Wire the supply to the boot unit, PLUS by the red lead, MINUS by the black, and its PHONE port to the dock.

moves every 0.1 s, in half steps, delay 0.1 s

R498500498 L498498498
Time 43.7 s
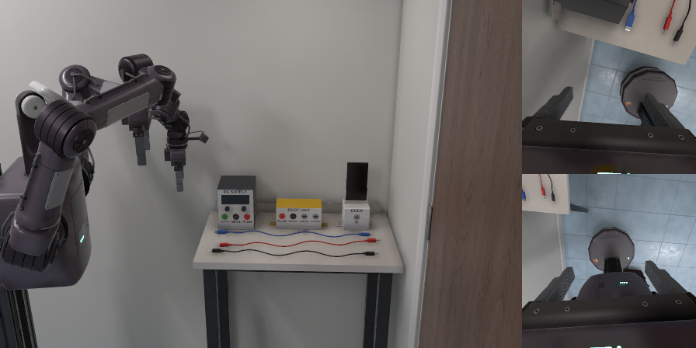C520 R424606596500600500510500400110e401567525 L430666701500600500510500401110e355579696

R498496498 L498496498
R498490498e502492502 L498490498e504490501
R497482497e502482502 L498480498e504480501
R497472497e503472503 L497470497e504472501
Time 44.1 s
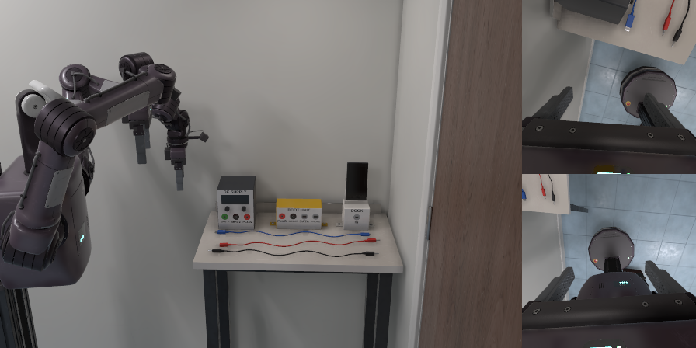C520 R424604597500600500510500400110e401565525 L430664701500600500510500401110e355577696

R497464497e503466503 L497464497e504466501
R498458498e504462501 L498456498e504460501
R498450498e502460500 L498450498e503456497
R499450496e502460498 L498450498e503456497
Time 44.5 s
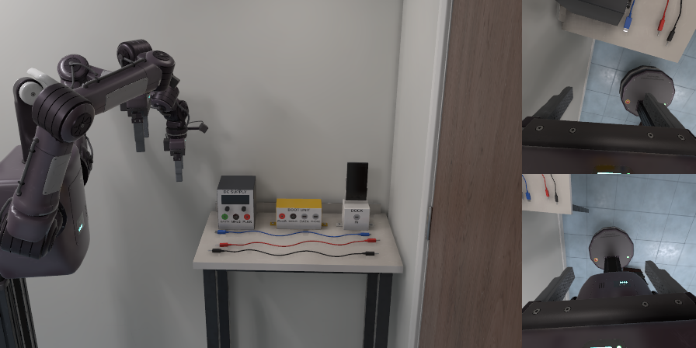C520 R424595597500600500510500400110e401557525 L430655701500600500510500401110e354569696

R497456495e502460500 L498454498e504458499
R497458497e503460503 L498456498e504460501
R498456500e503460503 L498456500e504458501
R498456498e503460503 L498456500e504458501
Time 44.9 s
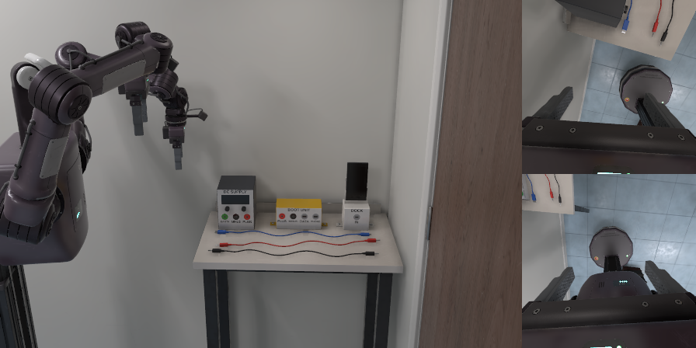C520 R424585597500600500510500400110e401547524 L430645701500600500510500401110e354559696

R497460497e502460502 L497460497e504460501
R497460495e502460502 L497458497e504460501
R497460495e503460503 L498458498e504460501
R498458498e503460503 L498456498e504458499
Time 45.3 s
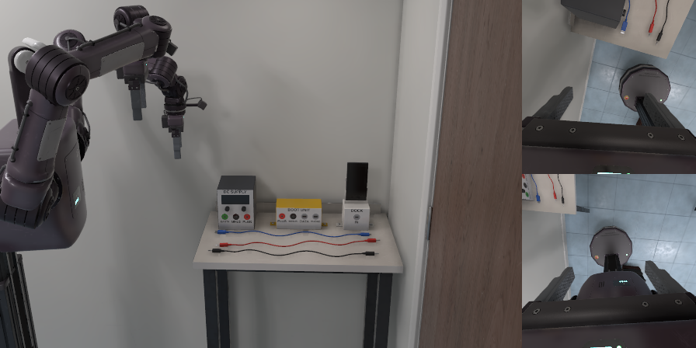C520 R424577596500600500510500400110e401541524 L430637701500600500510500401110e354553696

R498460498e503460503 L498460498e504460499
R498462498e503460503 L498460498e504460501
R497458497e503460503 L497458497e504460501
R497458497e503460503 L497458497e504460501
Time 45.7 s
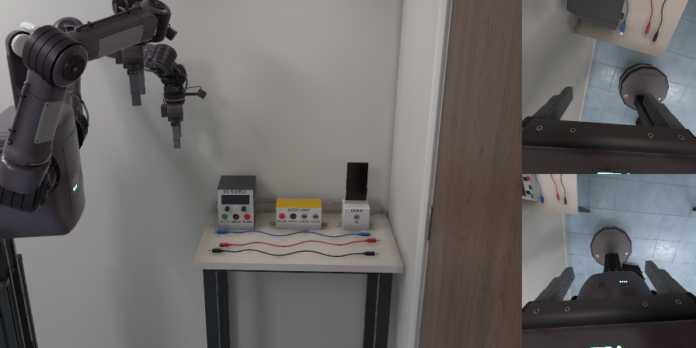C520 R424568597500600500510500400110e401532524 L430628701500600500510500401110e354543696

R497458495e503460503 L497458497e504460501
R497458495e503460503 L498458498e506458501
R498458498e503460503 L498456498e506458499
R498460498e503460505 L498458498e504458499
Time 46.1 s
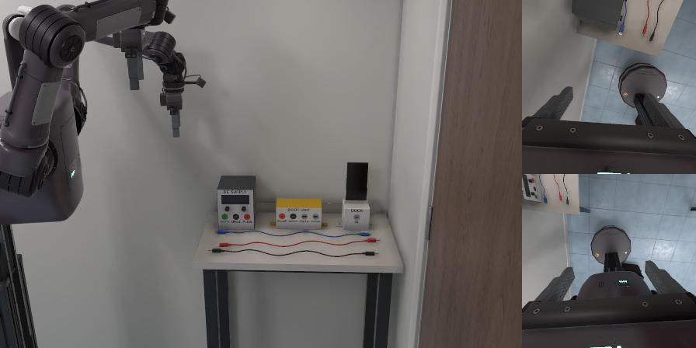C520 R424558597500600500510500400110e401520524 L430618701500600500510500401110e354532696

R498460498e501460504 L498460498e504460501
R497458497e502460502 L497458497e504460501
R497458497e503460503 L497458497e504460501
R497460495e503460503 L497458497e506460501
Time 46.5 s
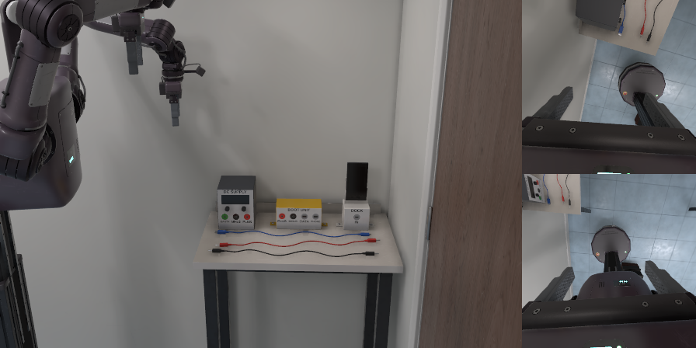C520 R424549597500600500510500400110e401511524 L430609701500600500510500401110e354523696

R497460495e503460503 L498458498e506460501
R497460497e503460503 L499458496e506460501
R498464498e503460505 L499464496e506460501
R498474498e503462507 L497472497e505464503
